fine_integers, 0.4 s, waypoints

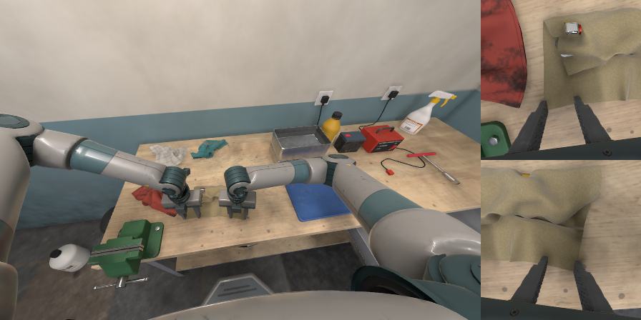R 408 -40 917, 0 0 -100, -21 -98 0, 48. L 435 154 917, 0 0 -100, -6 -100 0, 48. Base. Head -8 48. Camera 134 -10 1577, 66 -9 -75, -14 -99 0
40827,-3977,91682,31216,-3385,-73,4827,43519,15362,91738,-31371,940,-63,4844,0,0,0,-1401,8391

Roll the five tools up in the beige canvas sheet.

40805,-3982,91359,31222,-3384,-72,4827,43448,15359,91414,-31371,933,-63,4844,-6,-1,0,-1399,8391
